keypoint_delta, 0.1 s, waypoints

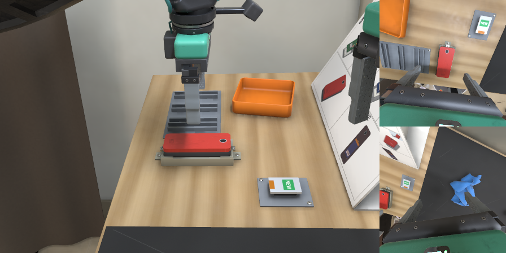R 198 238 369, 0 100 0, 47 0 -88, 110. L -6 339 669, 0 100 2, -9 2 -100, 110. Camera 452, -2 51 86, 100 5 0

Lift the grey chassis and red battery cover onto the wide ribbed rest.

R500500500500500501500500501 L500500500
